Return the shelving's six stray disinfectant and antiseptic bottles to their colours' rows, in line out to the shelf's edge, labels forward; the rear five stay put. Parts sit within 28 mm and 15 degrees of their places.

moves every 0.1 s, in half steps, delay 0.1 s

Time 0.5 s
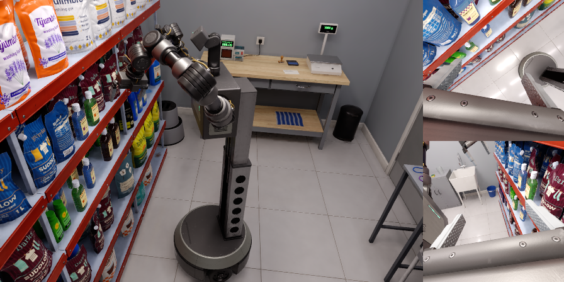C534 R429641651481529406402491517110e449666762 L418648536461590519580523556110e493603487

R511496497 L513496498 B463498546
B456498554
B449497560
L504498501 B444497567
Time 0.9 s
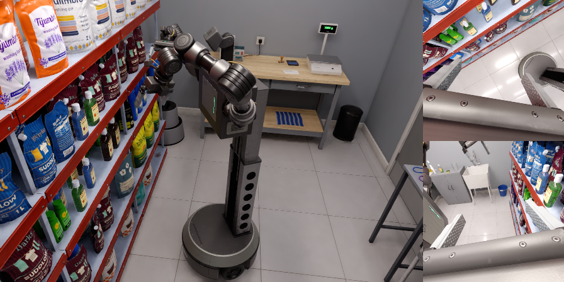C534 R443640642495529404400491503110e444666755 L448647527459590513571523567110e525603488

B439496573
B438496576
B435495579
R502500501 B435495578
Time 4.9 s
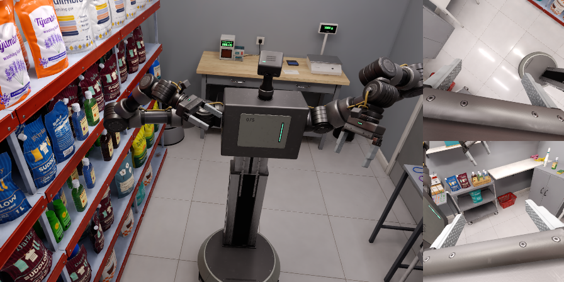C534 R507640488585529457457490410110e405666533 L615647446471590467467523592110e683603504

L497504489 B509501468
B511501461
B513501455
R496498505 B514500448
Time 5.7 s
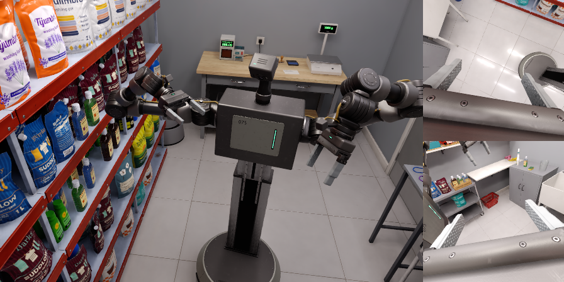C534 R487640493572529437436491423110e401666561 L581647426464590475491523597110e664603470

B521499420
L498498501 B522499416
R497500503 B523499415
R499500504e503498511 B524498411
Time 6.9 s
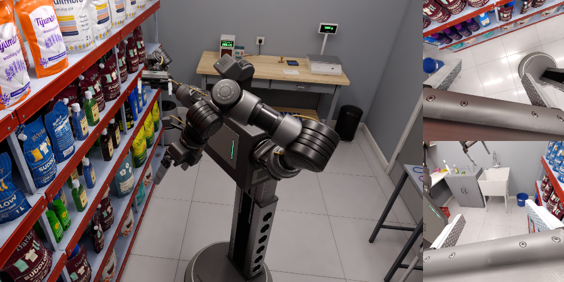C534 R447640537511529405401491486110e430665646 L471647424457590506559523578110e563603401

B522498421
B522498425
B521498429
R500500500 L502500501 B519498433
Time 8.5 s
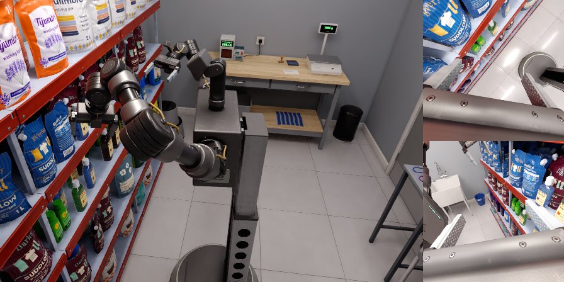C534 R442640581459529413409491540110e487666684 L404647472467590527591523535110e465603406

hold
hold
hold
R482508497493504488500 L493528508505494489500 B500500500
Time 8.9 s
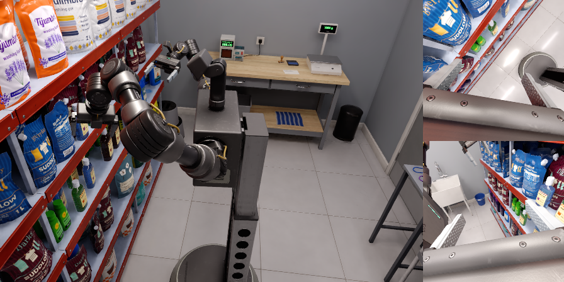C534 R442640581459529413409491540110e486666684 L404647472467590528591523535110e465603406

R461520492485508473500 L487560515513486477500
R433536486477514458500 L481598521519478464500
R413552482472518446500 L480624525524470453500
R410566479470520441500 L486638527524466447500e429582487
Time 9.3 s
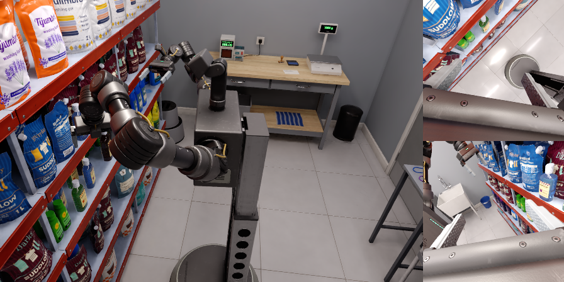C534 R431647579459528413415522547110e479670682 L402665476484592535587496550110e453613404

R415576479472522440500 L496638528522462446500e435586487
R423586479474526440500 L508634528520460446500e442594485
R429594479476526441500 L515628525518458447500e451598481
R433606478477528439500 L520628525515454448500e460602482
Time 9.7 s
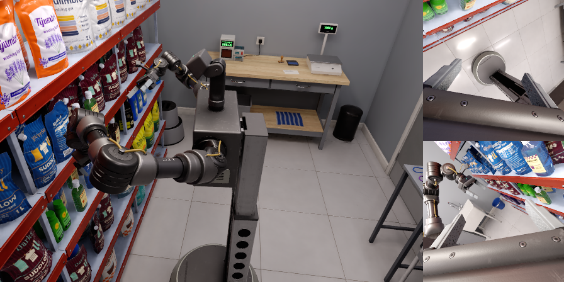C534 R414665574457529414442564551110e469681678 L402694482508588548560458568110e441632402

R437616475477530437500 L520628525513452450500e468602482
R445624473479532437500 L522628525511450449500e475602484
R454628474482532440500 L523622528508450452500
R464632475482534440500 L524616530505446456500
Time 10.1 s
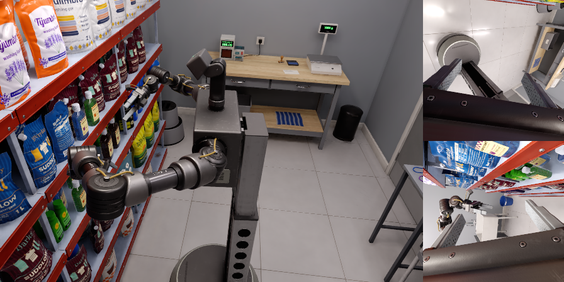C534 R403687569454535418482586547110e464690673 L406717487519579558520439577110e436648399

R473636473484538441500 L523610534504444457500
R481636471484540443500 L516602538503440461500
R488636469485542445500 L509596540504438466500
R494628471484546447500 L498582543504436472500e507574498
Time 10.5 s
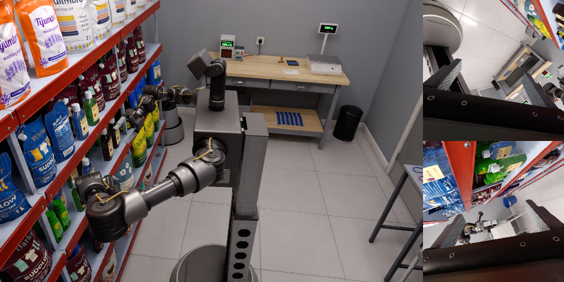C534 R397718563450547428537587531110e459708663 L410742496514571569463439571110e434673398

R500622473484550449500 L489570545505432476500e506564502
R501608475480554454500 L478552546506430481500e504562507
R501592477480556461500 L470538543507432483500e503560509
R497572482477558464500 L462522537510432486500e503552511
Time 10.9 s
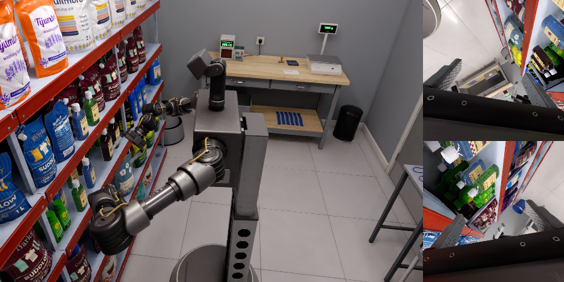C534 R397742557442556441571571499110e460723654 L406755505490568573426446540110e435686399

R493554488476560470500 L457510531514432489500
R489536495474562476500 L453500524516432490500
R485520502472564481500 L453490517517432491500
R480506511471564485500 L453482509517432491500
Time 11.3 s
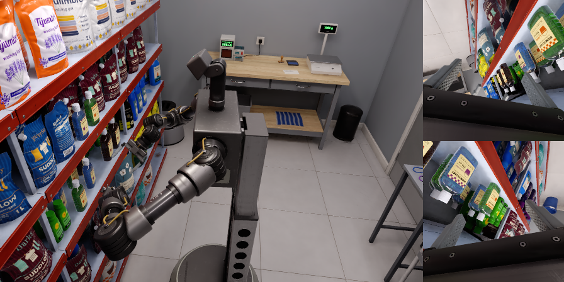C534 R395750555432559456574554460110e461731646 L398756510464563569413451500110e435694401

R480496517470564489500 L456478501519434491500e497528518
R480488523469564493500e511534462 L460474494523434492500e499524518
R483482530467564492500e494510486 L465474485523434492500
R485478537466564494500e472478504 L471472477524436490500
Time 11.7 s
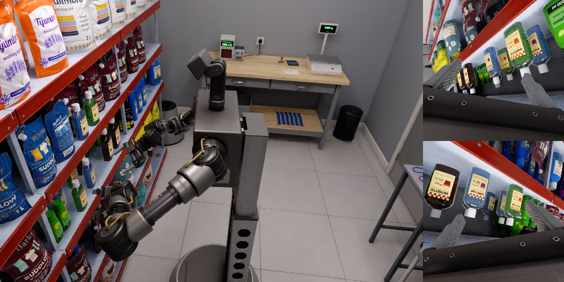C534 R391749559421557477549535420110e463739638 L389751510438557554421461452110e435700405

R487476542468562497500e472478502 L475472472524438490500
R492482539473552498500e485496494 L483480472521448492500
R499486533477542499500 L490484476519456493500
R500488529482536499500 L496488478516462494500
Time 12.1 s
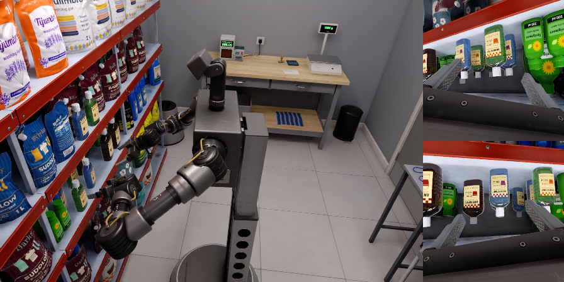C534 R389745567418557498512514402110e459737637 L385747504424555535446476419110e433703409

R501490523485528500500 L499490483512468493500e488528534
R502496515490520499500 L502494486510476495500e492544548
R501496511494512500500 L500496485507484498500e498548549
R502500509496510499500 L499500489502490499500e500544542
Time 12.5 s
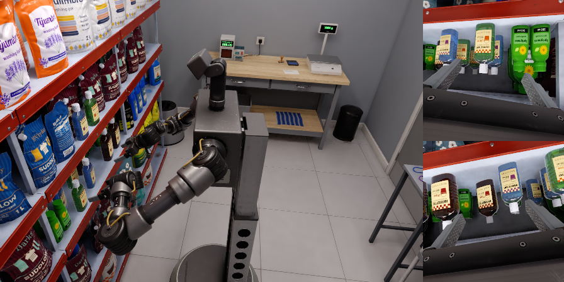C534 R389744572419558508494504400110e458737636 L385744501420555524463486408110e432708415

R502498507496508501500 L498502493501494498500e500530527
R502498507496508501500
R502498507496508499500
R500498506496508499500
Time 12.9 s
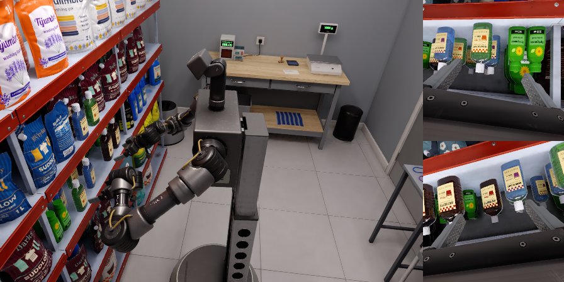C534 R390743573419558511488501401110e458737635 L385744499419555522466487407110e432714421

hold
hold
hold
R493498504501498502460 L494504507501496498477
R483496509501498502460 L491508516503494497500e494524542
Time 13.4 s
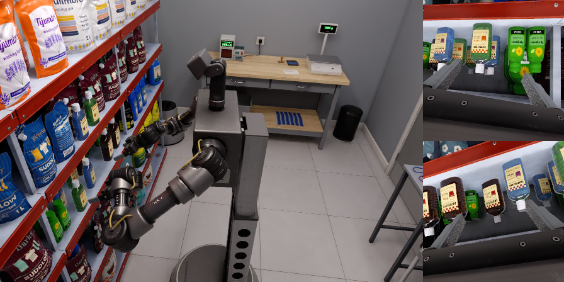C534 R389743574420558512485500401110e459738635 L385744500419555521467487407110e432714421

R479498515501498504460 L490506534505496497500e527576564
R479498515499498504460 L488510528503492497500e575634577
R467496521500496506465 L481528521503482490500e582628587
R453492526502496509500 L472540531505474485500e542570583
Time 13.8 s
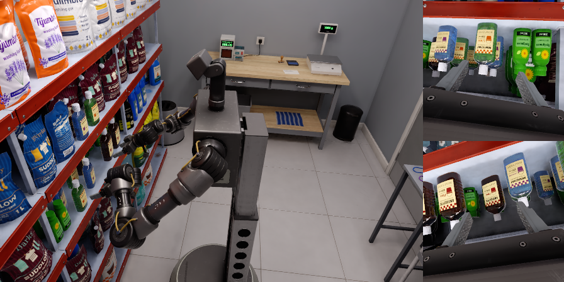C534 R385743577418556511487500401067e457734639 L382747505420557518471491405087e442736438

R452492529502496509500 L466540550508472486500e495512567
R462498524500496506500 L464540558508472486500e474490553
R477500514 L469532547505476489500e475486543
L481522534505484491500e480486534
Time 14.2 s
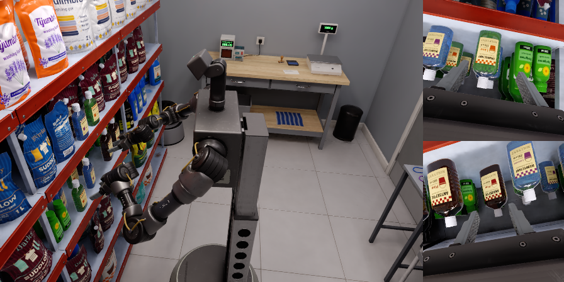C534 R376742582414551509489500401054e452724646 L375754513424565508488497401087e440737448

L493512517503492497500e488490519
R503498497 L498502506502496499500e493496508
Le498500499
hold
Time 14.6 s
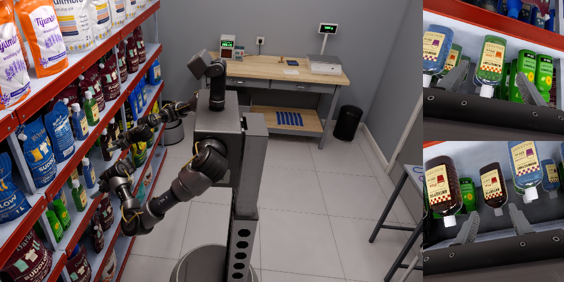C534 R376741582414551509490500401054e451723646 L373757518426567503496500400087e438736453

hold
R486500498501500504500e457442512
R471498498502500509500e416380515
R460496503503500511500e406348501
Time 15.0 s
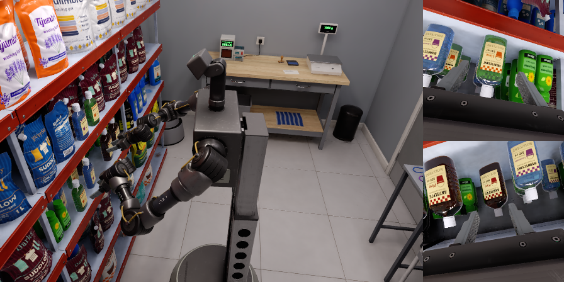C534 R374741582413549509489500401054e443709648 L373757518426567503496500400087e438735453

R460502503501500511500
R460504507501502511500
R459502511503502511500
R459502511503502511500
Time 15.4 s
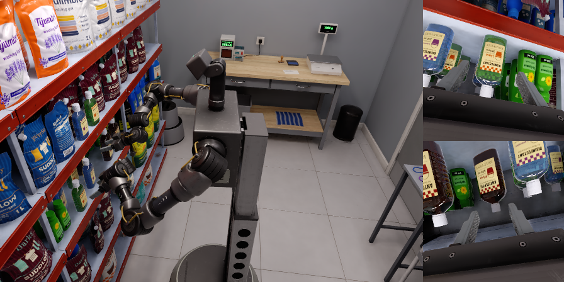C534 R365741582409540510489500401054e426679640 L373758518426568503496500400087e438736453

R457498510503502511500 L500500500
R447502509502502513500
R419500511503502524500
R403496511504502528500e467486415 Le499500502
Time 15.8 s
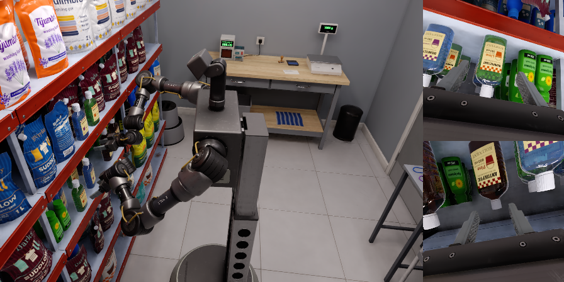C534 R354741585405530512487500401054e418665624 L373757518426567503496500400087e438735453

R413494505503502524500e487534467
R434498510503502518500e502558501
R444498514502502515500e499550496
R444502513501502511500e501550496
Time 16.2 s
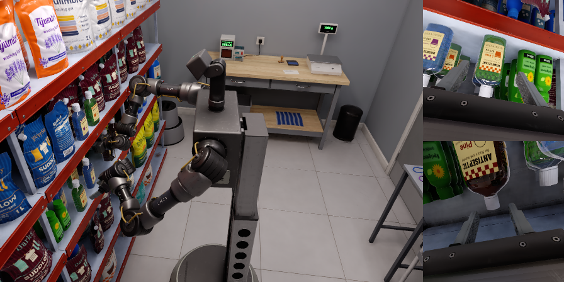C534 R338740585402515514486500401054e416671620 L373758518426568503496500400087e438735453

R439504507e507552506
R446506507501500502500e508548507
R458506506e507540504
R477506506e507526504
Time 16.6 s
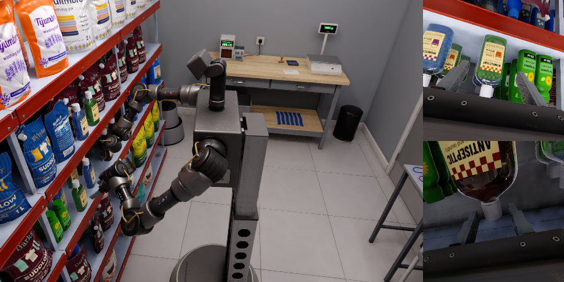C534 R326740587402510515485500401054e417681620 L373758518426568503496500400087e438735453

R494504507
hold
R502500501501500498470
hold
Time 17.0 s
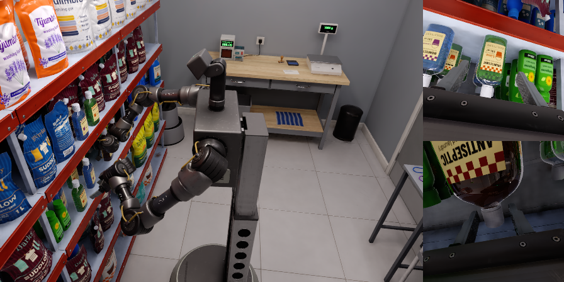C534 R323740589402509515485500401054e418684621 L373757518426568503496500400087e438735453

R500500500500500500500
hold
hold
hold
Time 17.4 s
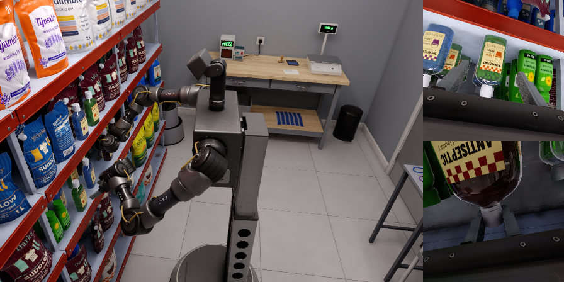C534 R323740588402510515485500401030e418684621 L373757518426568503496500400087e438735453

R496494501500504500500
R491490502500508500492
R487494500499510502500
R488502498499508502518
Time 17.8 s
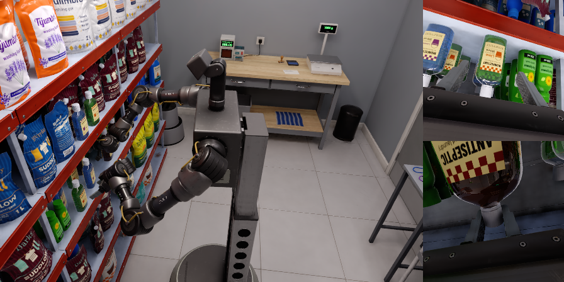C534 R322740589402510517483501402030e418685621 L373758518426568503496500400087e438735453

hold
R501502498500502500500
hold
hold
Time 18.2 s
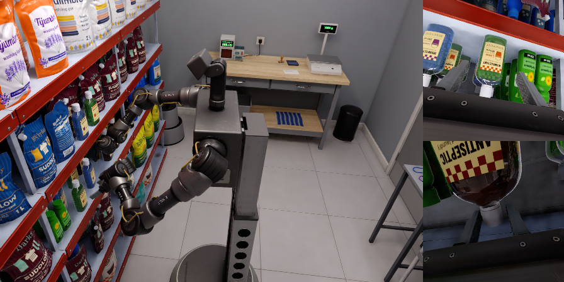C534 R321740588403510521479500402048e418687619 L373757518426567503496500400087e438735453

hold
hold
hold
hold
